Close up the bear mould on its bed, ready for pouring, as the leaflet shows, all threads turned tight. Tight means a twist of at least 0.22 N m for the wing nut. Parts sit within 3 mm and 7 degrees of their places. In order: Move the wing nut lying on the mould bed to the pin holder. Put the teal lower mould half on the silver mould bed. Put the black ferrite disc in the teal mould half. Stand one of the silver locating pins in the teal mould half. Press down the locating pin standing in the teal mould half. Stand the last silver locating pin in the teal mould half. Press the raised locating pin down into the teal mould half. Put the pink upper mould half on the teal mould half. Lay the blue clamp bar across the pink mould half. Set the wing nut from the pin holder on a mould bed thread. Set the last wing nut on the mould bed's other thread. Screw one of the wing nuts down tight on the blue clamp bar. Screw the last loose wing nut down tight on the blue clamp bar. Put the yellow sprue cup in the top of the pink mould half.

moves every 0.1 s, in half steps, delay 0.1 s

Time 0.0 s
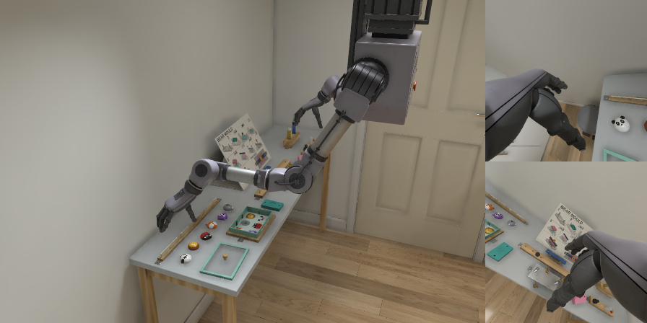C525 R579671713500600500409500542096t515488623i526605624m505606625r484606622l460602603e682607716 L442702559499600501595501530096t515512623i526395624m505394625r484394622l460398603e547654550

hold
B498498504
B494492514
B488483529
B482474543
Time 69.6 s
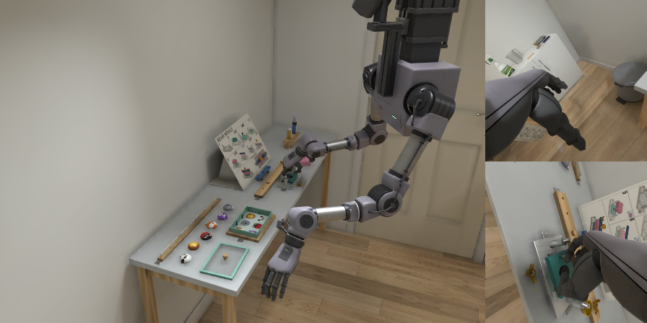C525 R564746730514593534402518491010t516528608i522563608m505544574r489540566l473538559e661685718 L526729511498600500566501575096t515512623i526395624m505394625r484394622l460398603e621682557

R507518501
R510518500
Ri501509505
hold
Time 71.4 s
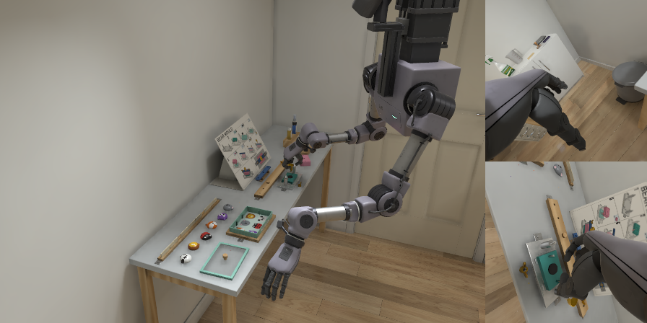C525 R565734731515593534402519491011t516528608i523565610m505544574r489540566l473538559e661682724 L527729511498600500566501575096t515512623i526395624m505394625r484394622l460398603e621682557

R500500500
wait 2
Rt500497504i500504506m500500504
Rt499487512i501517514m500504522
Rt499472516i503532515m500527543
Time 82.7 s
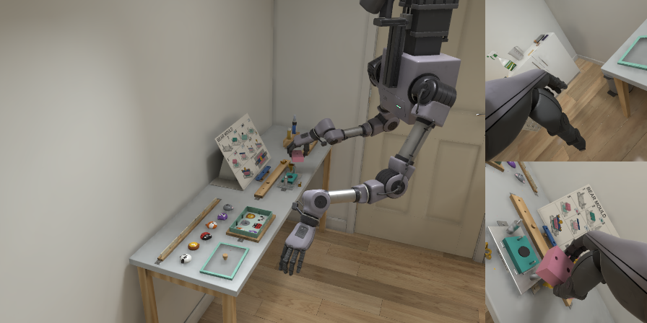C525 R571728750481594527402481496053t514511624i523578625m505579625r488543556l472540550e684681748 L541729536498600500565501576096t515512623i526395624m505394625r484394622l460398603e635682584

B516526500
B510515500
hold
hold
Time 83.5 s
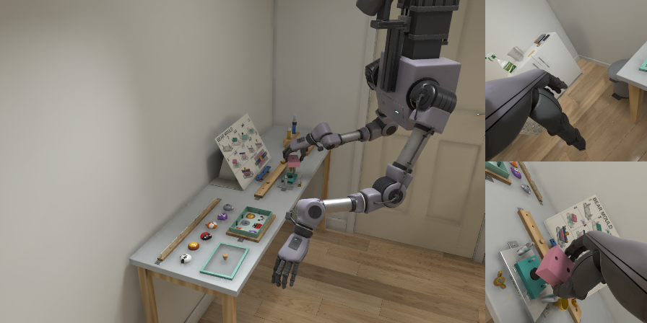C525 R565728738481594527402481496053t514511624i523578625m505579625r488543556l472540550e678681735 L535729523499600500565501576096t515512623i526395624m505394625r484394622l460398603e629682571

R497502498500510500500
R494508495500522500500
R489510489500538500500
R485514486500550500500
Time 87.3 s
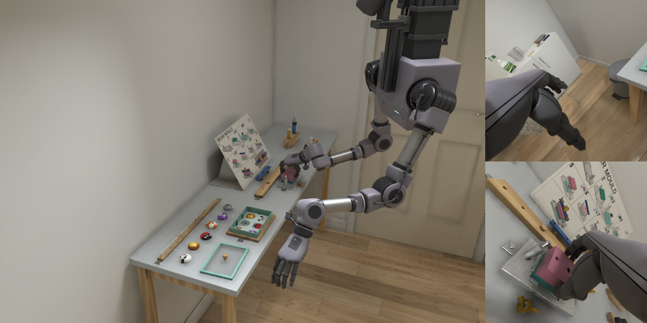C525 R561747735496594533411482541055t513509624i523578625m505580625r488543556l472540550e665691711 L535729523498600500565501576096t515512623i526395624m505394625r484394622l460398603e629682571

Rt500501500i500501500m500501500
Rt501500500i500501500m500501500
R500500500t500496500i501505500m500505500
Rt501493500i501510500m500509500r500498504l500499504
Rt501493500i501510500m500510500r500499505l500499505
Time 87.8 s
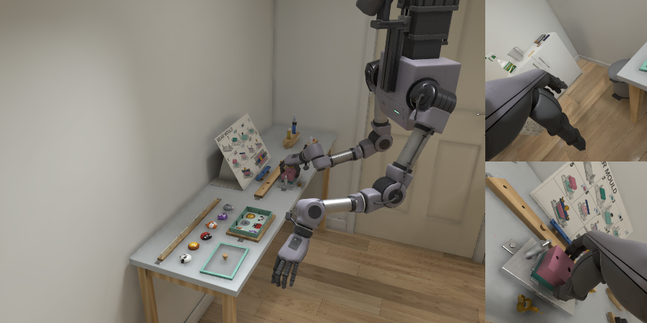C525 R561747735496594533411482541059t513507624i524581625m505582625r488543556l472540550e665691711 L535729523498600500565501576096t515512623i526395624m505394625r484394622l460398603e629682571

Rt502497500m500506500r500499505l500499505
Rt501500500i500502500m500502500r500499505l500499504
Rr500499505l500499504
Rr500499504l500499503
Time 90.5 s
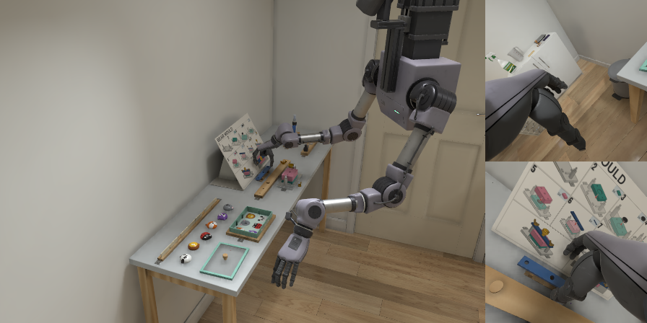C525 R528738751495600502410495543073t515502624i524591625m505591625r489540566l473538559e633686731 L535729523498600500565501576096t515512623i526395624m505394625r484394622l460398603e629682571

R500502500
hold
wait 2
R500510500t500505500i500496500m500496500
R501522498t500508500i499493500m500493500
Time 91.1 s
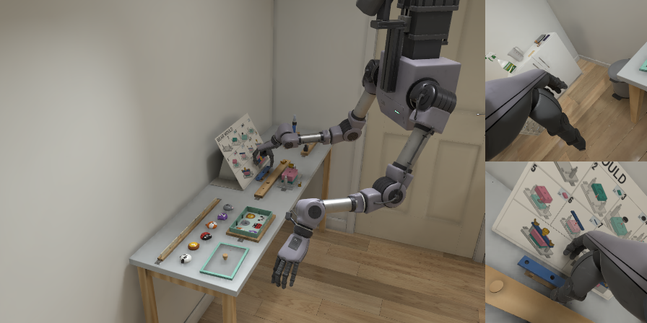C525 R528738751495600502410495543073t515502624i524591625m505591625r489540566l473538559e633686731 L535729523498600500565501576096t515512623i526395624m505394625r484394622l460398603e629682571

R501528498t500511500i499490500m500490500
R502530501498498499500t500512500i499489500m500489500
R499528502t500512500i499489500m500489500
R500528500t500506500i499493500
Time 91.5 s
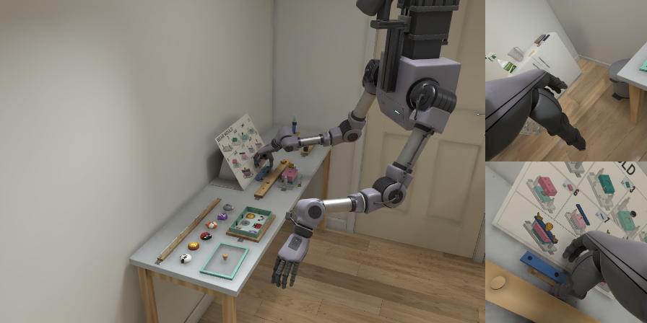C525 R528744751496600502409496542053t515513624i524581625m505581625r489540566l473538559e633686729 L535729523498600500565501576096t515512623i526395624m505394625r484394622l460398603e629682571

R501526498t501505499m500497499r500500499
R501524498t500498500m500499500r500500501
R500522500t500501500i500497500m500497500r500500501
R500518500t500502501r500500501
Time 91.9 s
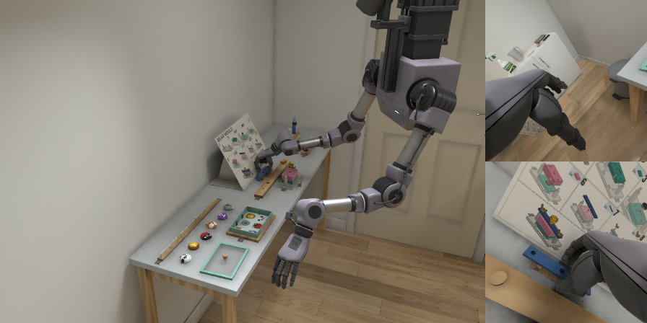C525 R528750751496600502409496542039t515520624i523574625m505574625r489540566l473538559e631686728 L535729523498600500565501576096t515512623i526395624m505394625r484394622l460398603e629682571

R500510500t500504500m500498500r500500499
Rt501516497i499492498m500493498r500500497l500500498
Rt500501500i500499500m500499500r500500499l500500501
Ri500501500r500500501l500500501
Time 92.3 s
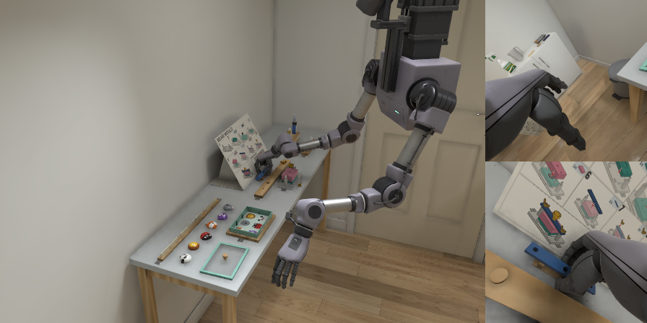C525 R528752751496600501409496542030t515525624i523570625m505570625r489540565l473538559e631686727 L535729523498600500565501576096t515512623i526395624m505394625r484394622l460398603e629682571

Rt499494501i500502501m500501501
Ri500496500m500496500
Ri500496500
Ri500495500m500495500
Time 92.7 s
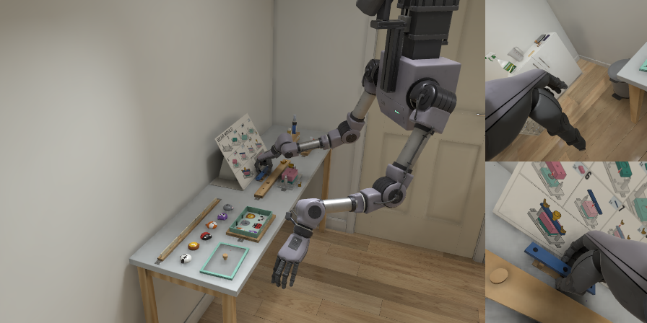C525 R528752751496600501409496542030t515523624i522569625m505569625r489540566l473538560e631686727 L535729523498600500565501576096t515512623i526395624m505394625r484394622l460398603e629682571

Ri500496500m500496500
Ri500496500m500496500
Ri500495500m500495500
Ri500496500m500496500
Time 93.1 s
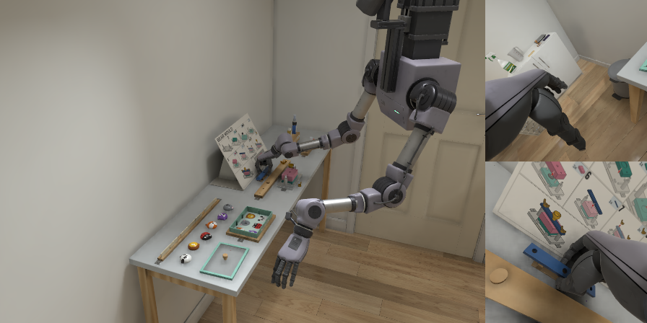C525 R528752751496600502409496542025t515523624i522563625m505563625r489540566l473538560e631686727 L535729523498600500565501576096t515512623i526395624m505394625r484394622l460398603e629682571

Ri500495500m500495500
Ri500495500m500495500
Rt501504500i500499500m500499500
Rt501511498i500498498m500498498r500500498l500500498
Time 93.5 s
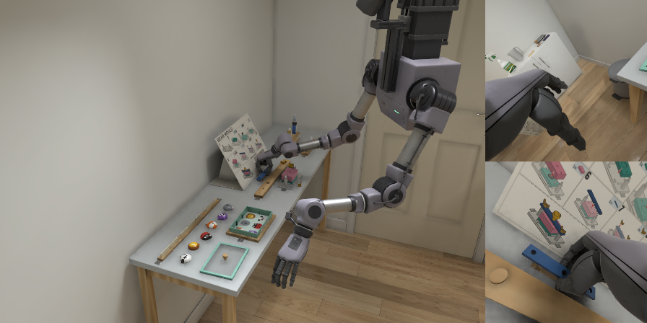C525 R528752751496600502409496542022t514522624i521559626m505558626r489540566l473538560e631686727 L535729523498600500565501576096t515512623i526395624m505394625r484394622l460398603e629682571

Rt502518496i500495497m500496497r500500497
Rt502519495i499493497m500493496l500500497
Rt501517496i499491497m500492496r500500497
Rr500500497l500500498
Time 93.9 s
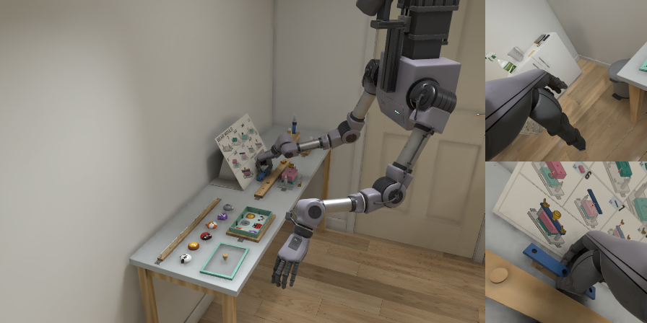C525 R528752751496600502409496542019t515525624i522560625m505559625r489540563l473538557e631687727 L535729523498600500565501576096t515512623i526395624m505394625r484394622l460398603e629682571

Rm500492497l500500498
Rr500500497l500500498
hold
R500498500r500501497l500501498
R500490500
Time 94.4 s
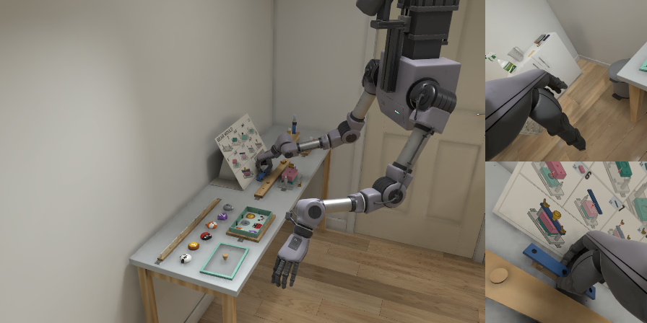C525 R528752751496600502409496542019t515525624i522559625m505559625r489540560l473538555e631686727 L535729523498600500565501576096t515512623i526395624m505394625r484394622l460398603e629682571

R502478501
R506464499502500504500r500501498l500501498
R515454494504500508500
R538448484510498523500
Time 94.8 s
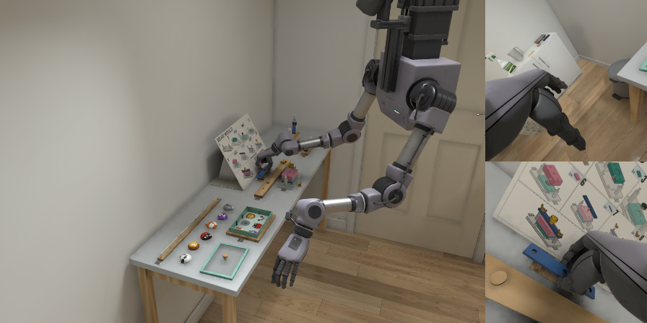C525 R528748751495600502409494542019t514525624i522559625m505559625r488541557l473539553e633687728 L535729523498600500565501576096t515512623i526395624m505394625r484394622l460398603e629682571

R562448473512498533500r500501499l500501499
R586456461509498527500
R596466456503496512500
R592476458496496492500
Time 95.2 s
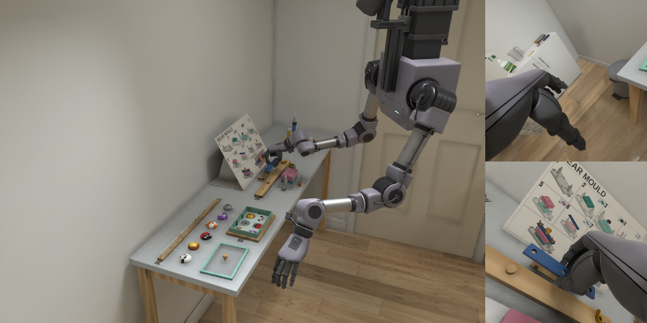C525 R541736745477597510412475540019t514525624i522559625m505559625r488542556l472540551e654688730 L535730523499600500565501576096t515512623i526395624m505394625r484394622l460398603e629682571

R584486461490496477500
R563498471486496469500
R539508482485498470500
R517518491492498481500
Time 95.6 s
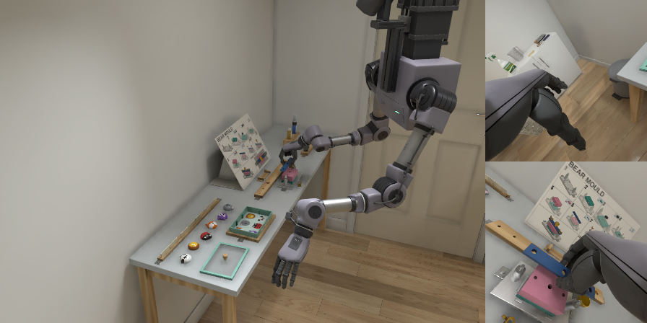C525 R558733737489599504408488538019t514525624i522559625m505559625r488543555l472540551e668686731 L535729523499600500565501576096t515512623i526395624m505394625r484394622l460398603e629682571

R505524497
R501516498
R500504500498500499500
hold
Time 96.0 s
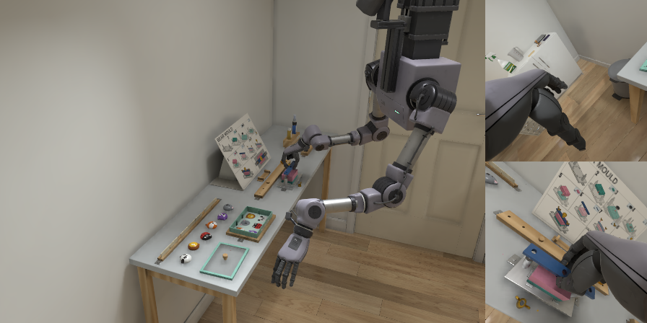C525 R561737736497600500408497538019t514525624i522559625m505559625r488543555l472540551e667686731 L535729523498600500565501576096t515512623i526395624m505394625r484394622l460398603e629682571

hold
R498506499501502498500
R498510499504504495500
R498512499
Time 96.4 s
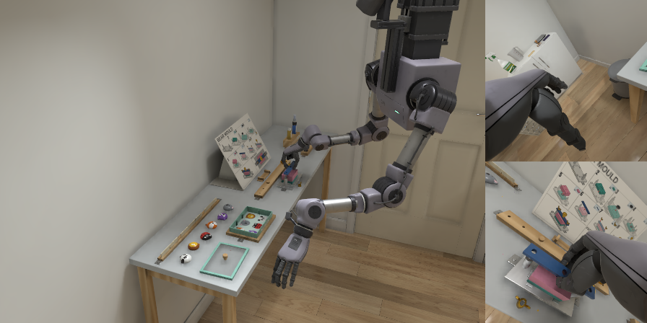C525 R561737736498600500408498538019t514525624i522559625m505559625r488543555l472540551e666686730 L535729523499600500565501576096t515512623i526395624m505394625r484394622l460398603e629682571

R497510500
R499506502
R500502500
hold
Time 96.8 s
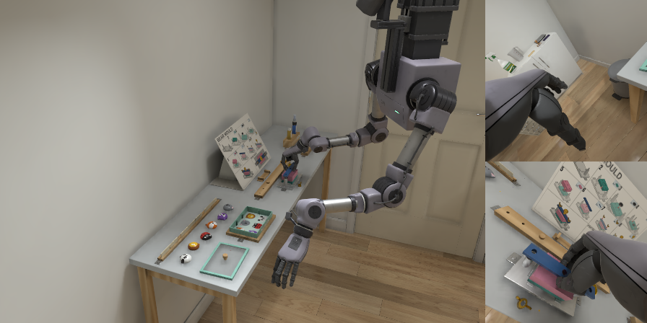C525 R561740736499600501408499540019t514525624i522559625m505559625r488543555l472540551e665687728 L535729523498600500565501576096t515512623i526395624m505394625r484394622l460398603e629682571

hold
R500506500
R500512500
R500508500
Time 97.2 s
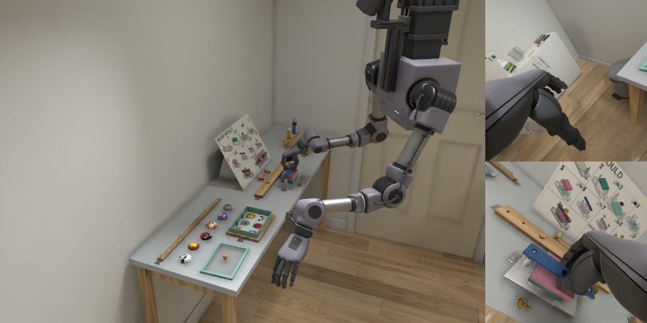C525 R561741736499600501408499540019t514525624i522559625m505559625r488543555l472540551e665687728 L535729523498600500565501576096t515512623i526395624m505394625r484394622l460398603e629682571

hold
hold
Rt501509498i500496499m500496498
R500500500t500499500i500499500m500499500
R500498500i500501500m500501500
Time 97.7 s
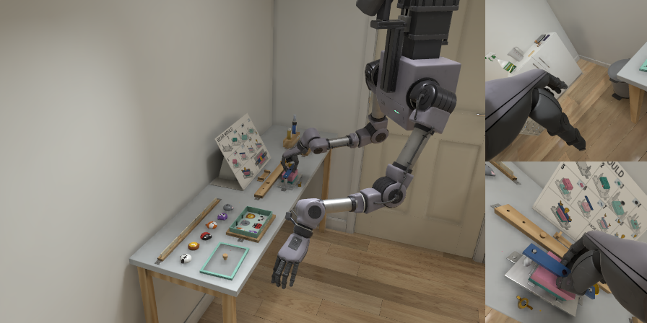C525 R561741736500600501408499540019t514525624i522559625m505559625r488543555l472540551e665687728 L535729523498600500565501576096t515512623i526395624m505394625r484394622l460398603e629682571

Rt500499500
R500498500i500501500m500501500
Rt500499500i500501500m500501500
Rt500495500i500505500m500505500r500500501
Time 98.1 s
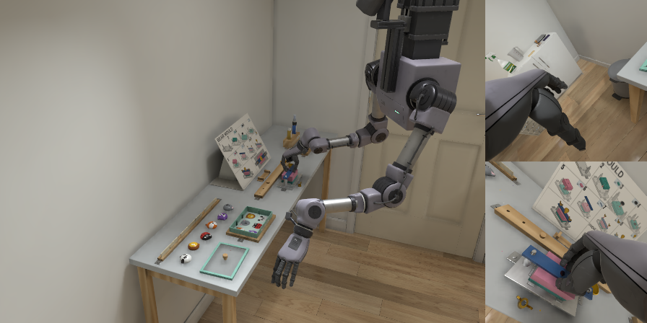C525 R561741736499600501408499540023t514523624i522561625m505560625r488543555l472540551e665687728 L535729523498600500565501576096t515512623i526395624m505394625r484394622l460398603e629682571

Ri501509500m500509500r500498505l500499504
Rt501497500i501509500m500509500r500499505
Rt501501500r500499505l500499504
R500498500r500499506l500499504
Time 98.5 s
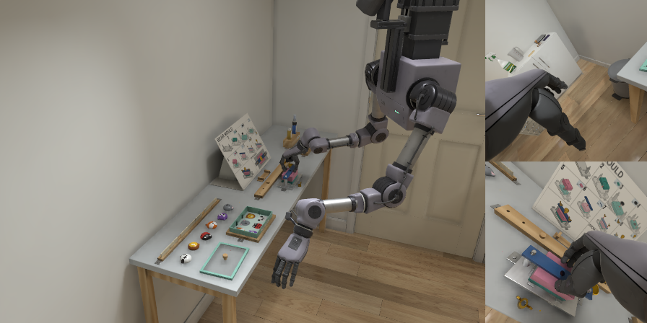C525 R561741736499600501408499540036t515518624i522569625m505569625r488541560l473539555e665687728 L535729523498600500565501576096t515512623i526395624m505394625r484394622l460398603e629682571

R500488500t500503500l500499504
R500476500t500503500r500499504l500499503
R500472500l500499502
R500474500
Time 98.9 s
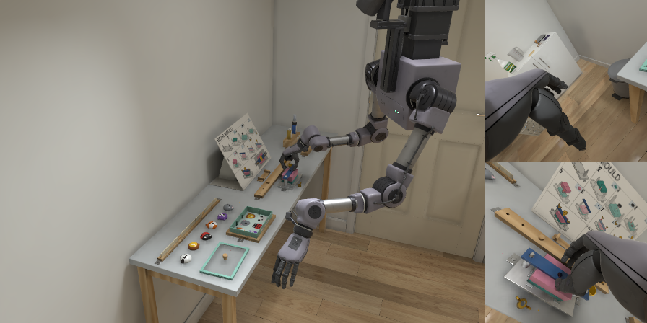C525 R561737736499600501408499540034t515522624i523571625m505570625r489540566l473538559e665687729 L535729523498600500565501576096t515512623i526395624m505394625r484394622l460398603e629682571

R500484500
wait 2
R500500500
hold
Rt500497501i501505501m500496498
Rt500486502i502516503m500483486
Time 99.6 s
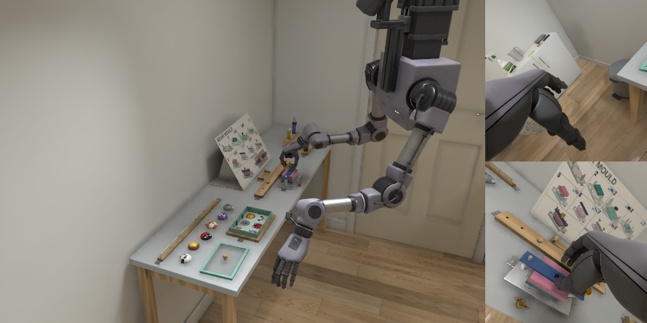C525 R561735736499600501408499540033t515522624i523571625m505570625r489540566l473537559e665687730 L535729523498600500565501576096t515512623i526395624m505394625r484394622l460398603e629682571

Rt500474501i503527501m500476470
Rt500470498i503528498m500478456
Rt500478497m500489467
Rm500497482
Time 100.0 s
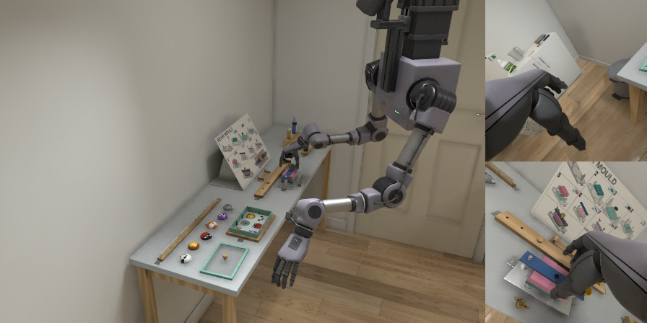C525 R561735736499600501408499540057t515499626i525597627m505546595r489540566l473537559e665687730 L535729523498600500565501576096t515512623i526395624m505394625r484394622l460398603e629682571

Rm500499494
Rm500501496
R500498503t500501500i500498500m500501497
R501496511502508504500t500504501i499495501
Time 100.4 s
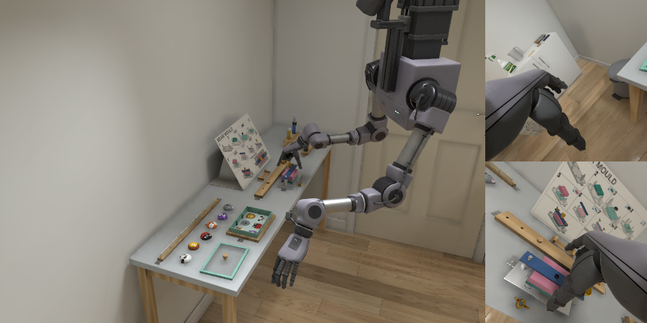C525 R561735736499600501408499540070t515488623i526605625m505543576r489540566l473537559e665687730 L535729523498600500565501576096t515512623i526395624m505394625r484394622l460398603e629682571

R501494524503518510500t500508501i499492501
R501494547504534518500t500510501i499491500
R499496573507548523500t500511501i499490500
R498502590505558519500t500510496i499490495
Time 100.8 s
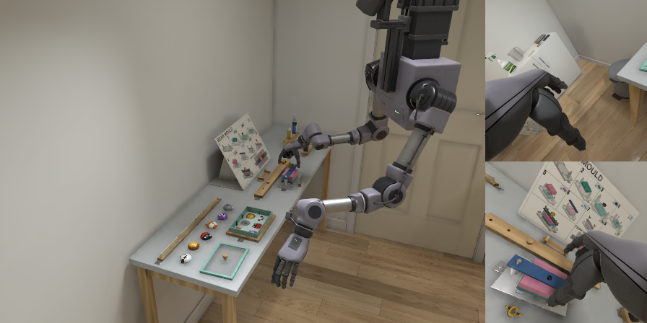C525 R561733741492600503415492552059t515496624i525596626m505544575r489540566l473537559e667685732 L535729523498600500565501576096t515512623i526395624m505394625r484394622l460398603e629682571

R497508602500564513500t500511491i499490491
R493514609498568506500t500510487i499490486
R494520608494566498500t500510487i499490488
R493530599490560490500t500510492i499490493
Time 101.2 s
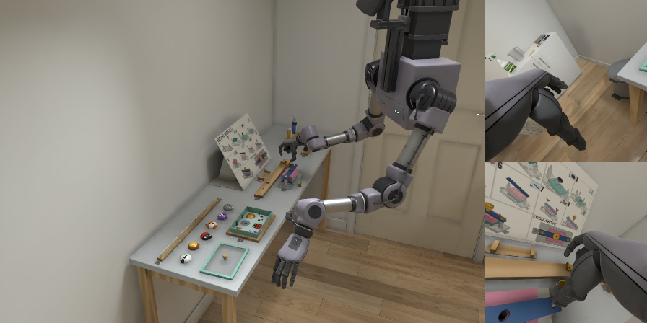C525 R560735763485598510448484584037t515510617i524581617m505544575r489540566l473537559e662683739 L535729523498600500565501576096t515512623i526395624m505394625r484394622l460398603e629682571

R491536582488550483500t500511496i499490498
R495536555491534485500t500501498i500499499
R498530529495520491500t501506498i500495498m500500498r500500498l500500499
R501520511t500501500i500498500m500500499r500501500l500501500
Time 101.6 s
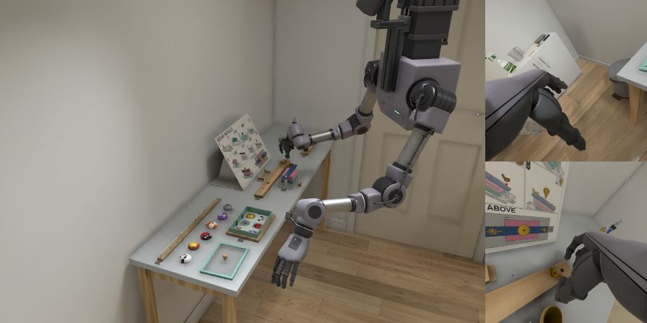C525 R559742781496600505481494598021t515521609i523571610m505544575r489540566l473537559e646682743 L535729523498600500565501576096t515512623i526395624m505394625r484394622l460398603e629682571

Rt500504500r500500501l500500501
Rt500501500i500499500r500500501l500500501
Rt500505499i499494498m500500498r500500498l500500498
R500502500t500501500i500499500m500500501r500500499l500500499
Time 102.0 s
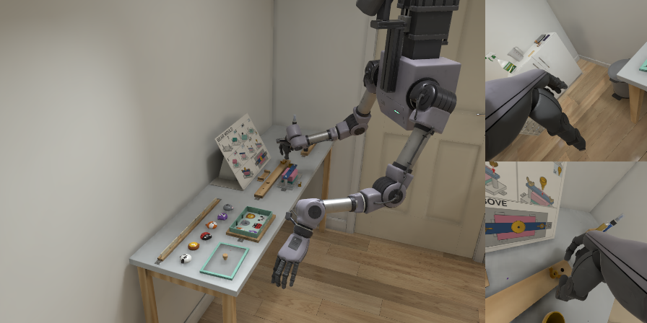C525 R559745782499600504485496599017t516524608i523568609m505544573r489540566l473538560e644682742 L535729523498600500565501576096t515512623i526395624m505394625r484394622l460398603e629682571

R500512500t500501500i500498500m500500501
R498524499t499498501i500503501r500500501l500500501
R497532500t500499501r500500501
R497532500
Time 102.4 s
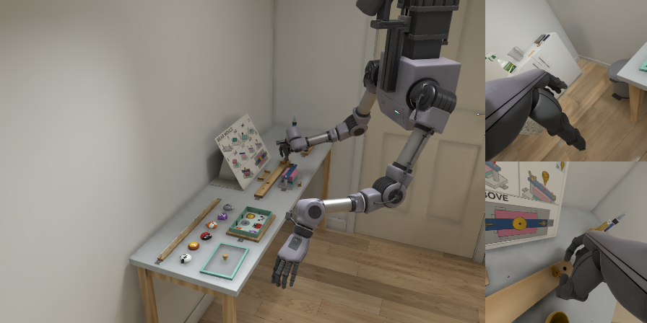C525 R559748782499600504485496599015t515525608i523567609m505544574r489540565l473538559e643683741 L535729523498600500565501576096t515512623i526395624m505394625r484394622l460398603e629682571

R500526500502500501500
R500522500
R500520500
R500518500
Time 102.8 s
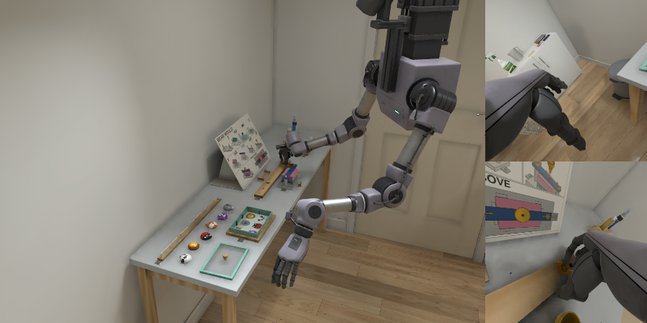C525 R559754782499600505485495599016t516525609i523568609m505544574r489540566l473538559e641684738 L535729523498600500565501576096t515512623i526395624m505394625r484394622l460398603e629682571

hold
R500504500
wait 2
Rt500502500i500499500
Rt500505500i499495500
hold
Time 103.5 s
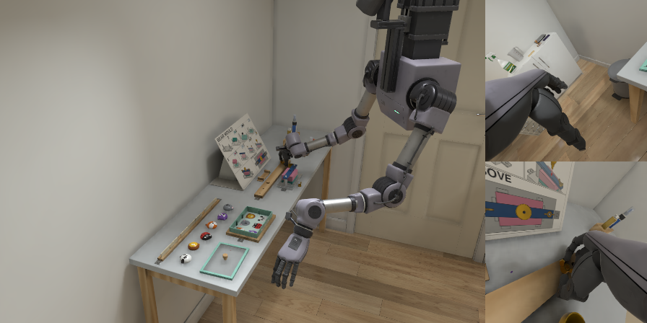C525 R558755782498600505485495599015t515525608i523567609m505544574r489540566l473538559e640684737 L535729523498600500565501576096t515512623i526395624m505394625r484394622l460398603e629682571

Ri499495500
Ri499495500
Ri499495500
Rt500502500i499495500
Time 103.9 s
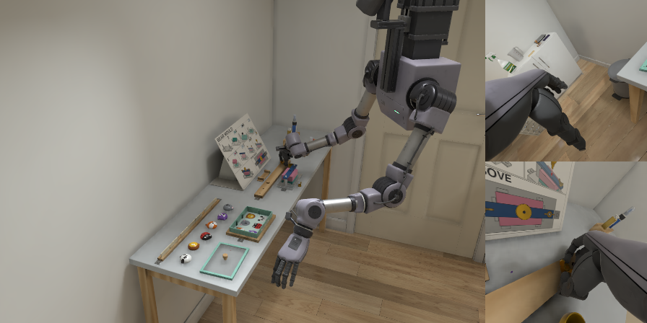C525 R558755782498600505485495599008t515530608i522561609m505544574r489540566l473538559e640685737 L535729523498600500565501576096t515512623i526395624m505394625r484394622l460398603e629682571

Rt500503501i499495500
Rt500501501i500500501
Rt501501500i500498499
Rt501504498i500496497m500500497r500500498l500500498
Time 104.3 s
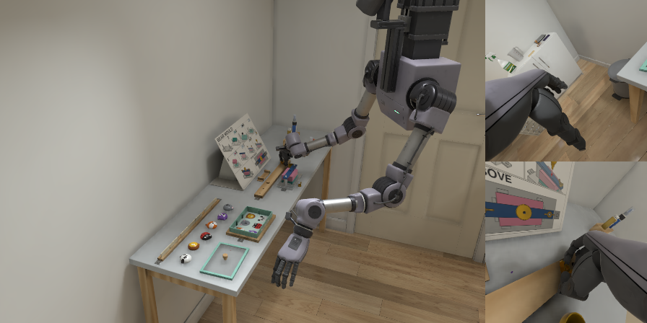C525 R558755782498600505485495599005t515530608i522558610m505544574r489540566l473538559e640684737 L535729523498600500565501576096t515512623i526395624m505394625r484394622l460398603e629682571

Rt501506498i500494496r500500497
Rm500500497l500500497
Rt501507498i500493497m500500497r500500497
Rm500500497r500500497l500500498
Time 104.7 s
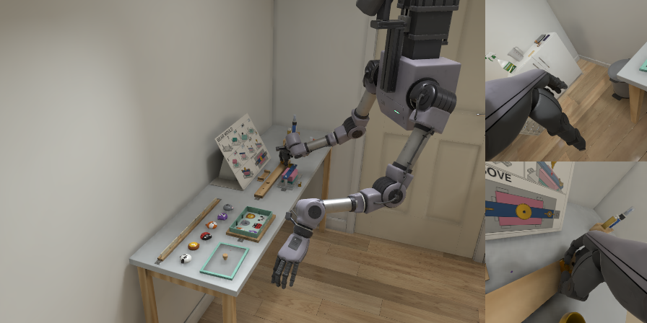C525 R558755782498600505485495599004t516531607i522557609m505544571r489540563l473538557e640685737 L535729523498600500565501576096t515512623i526395624m505394625r484394622l460398603e629682571

Rm500500497l500500498
Rm500500497r500500497l500500498
R501500498
R501492498m500500497r500501497l500501498
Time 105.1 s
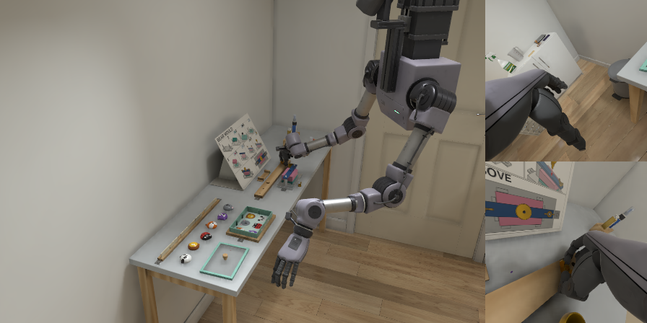C525 R558755782498600505485495599004t516531608i522557610m505544567r489540560l473538554e640685737 L535729523498600500565501576096t515512623i526395624m505394625r484394622l460398603e629682571

R500482500
R500470500m500500497r500501498l500501498
R504462495502500501500
R512452479509500512500
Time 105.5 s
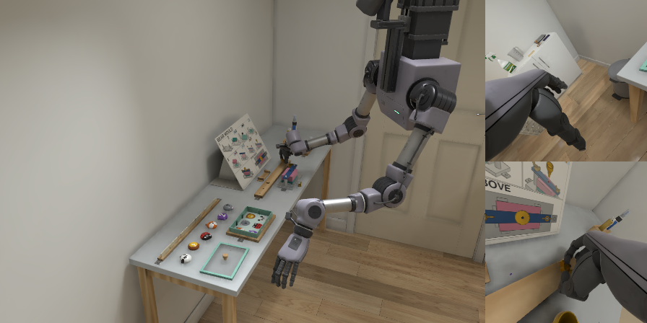C525 R559751782498600505485495599004t515531608i522557610m505544564r488541557l473539552e642684738 L535729523498600500565501576096t515512623i526395624m505394625r484394622l460398603e629682571

R519444456516500522500m500501499r500502499l500501499
R530450429513498523500
R536458412508498516500
R537472407499500502500
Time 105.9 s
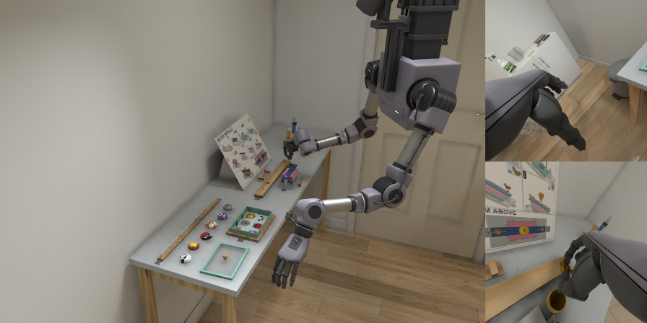C525 R563739771485598514485484598005t515531608i522557610m505545563r488543556l472540551e654685737 L535729523499600500565501576096t515512623i526395624m505394625r484394622l460398603e629682571

R532484413491500488500
R520496432488500480500
R513506454486502476500
R506516477490502484500
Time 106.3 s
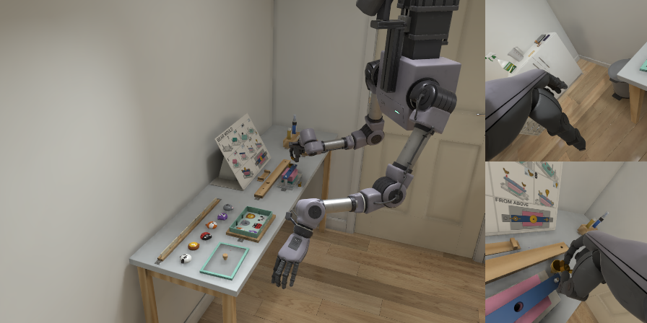C525 R570737754494599508485491598005t515531608i522557610m505545563r488543556l472540551e659689726 L535729523499600500565501576096t515512623i526395624m505394625r484394622l460398603e629682571

R501522493
R501518498
R500506500
hold
